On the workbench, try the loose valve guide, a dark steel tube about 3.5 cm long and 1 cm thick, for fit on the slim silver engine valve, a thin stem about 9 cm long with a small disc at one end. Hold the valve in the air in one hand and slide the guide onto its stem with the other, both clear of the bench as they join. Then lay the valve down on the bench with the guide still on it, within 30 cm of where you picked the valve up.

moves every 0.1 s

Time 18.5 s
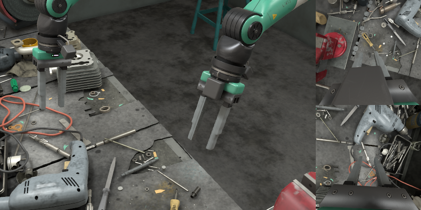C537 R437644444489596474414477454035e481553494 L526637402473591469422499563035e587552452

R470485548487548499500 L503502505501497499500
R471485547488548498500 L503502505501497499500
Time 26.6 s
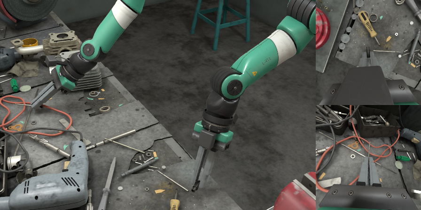C537 R411673482425565484463479590002e490583506 L528673405478592467416500555010e586581447

R496502506504515496500 L500493500
R499501505502518493500 L501490500500500501500
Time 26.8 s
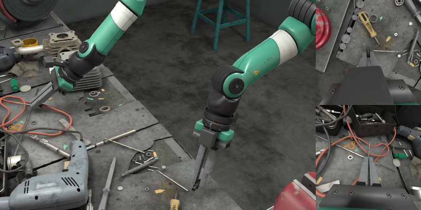C537 R410673483425566492471478593002e491585506 L528671406478592467416500555010e587582448

R501504503500519490500 L499491500
R502505503496523492500 L500491500500500501500
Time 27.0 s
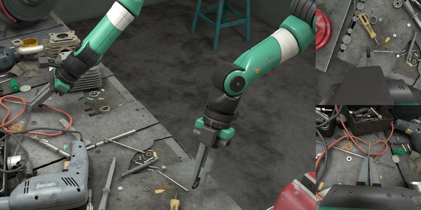C537 R410674483429570501480479596002e489585504 L528670406478592467416499555010e588582449

R502504503492527495500 L500491500499500501500
R501502503489530500500 L500490499499501502500
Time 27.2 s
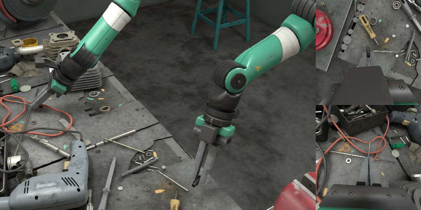C537 R410675484431572509496484599002e487584502 L528668405477591467417499555010e589581449

R500500503488532502500 L500490499
R499498501489529503500 L500490500
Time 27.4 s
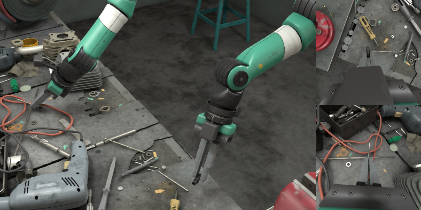C537 R410675485432572516515492599002e484584499 L528667405476591467417498556010e590581450

R498495498490524502500 L500490500500500501500
R496491494493514499500 L500491500500500501500
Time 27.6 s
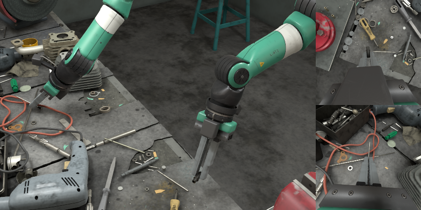C537 R410674484434572522529498596002e481583496 L528665405475591467417498556010e591580450

R496488492495505496500 L500491500
R497484492498496493500 L500491500500501501500
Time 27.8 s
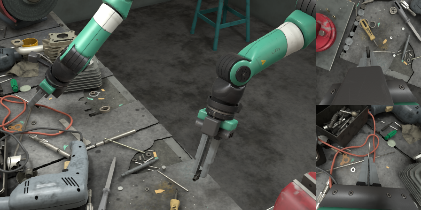C537 R409672483437575521531499595002e482583496 L528663405475591467417497556010e592580451

R497481493498490492500 L500491500
R498478494498485492500 L501491501499500501500
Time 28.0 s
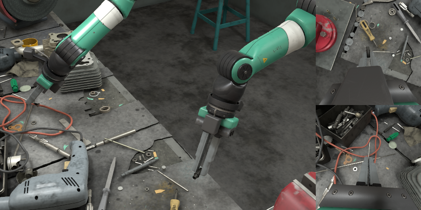C537 R409668482440578517525499597002e485584499 L528662405474591467417497556010e592580452

R498477495498483493500 L500492501499500501500
R499481495498485495500 L500494500
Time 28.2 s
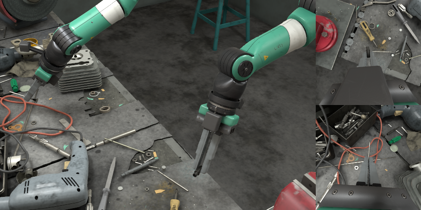C537 R409664481442581509515499599002e488585503 L528660406474590466417497556010e593579452

R499487497499490497500 L500496499500500501500
R499493498499494499500
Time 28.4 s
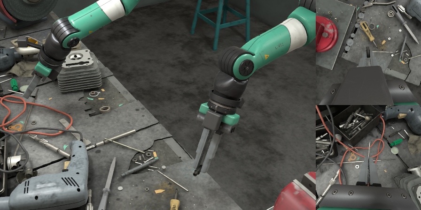C537 R409662480443582505509500600002e490585505 L528660405473590466417496556010e594579452

L500499500
hold
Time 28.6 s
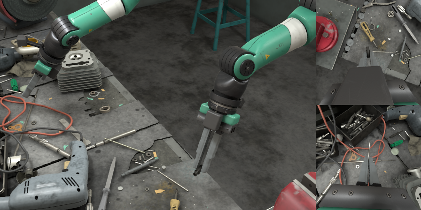C537 R408662480443582504508500600002e491585505 L528660405473590466417496556010e594579452

hold
R502500499 L499500499499500501500
R504500496499500500500 L496500497497501502500
